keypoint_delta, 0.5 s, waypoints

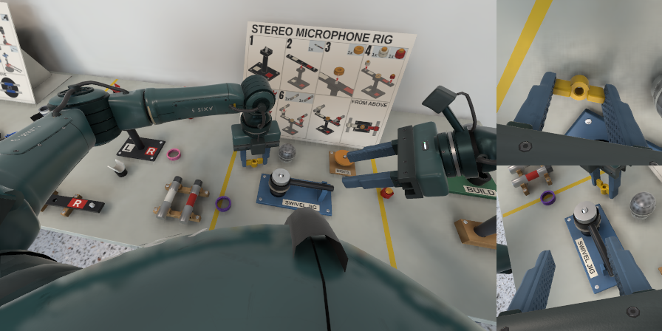R 188 314 230, -70 65 29, 39 1 92, 52. L 17 467 371, 0 100 0, 99 0 15, 47. Base. Head 13 53. Camera 493, 0 80 60, 100 0 0

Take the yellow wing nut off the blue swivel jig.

R438563563507503473475501459 L501507500491499499509499501 B500500500 E499500
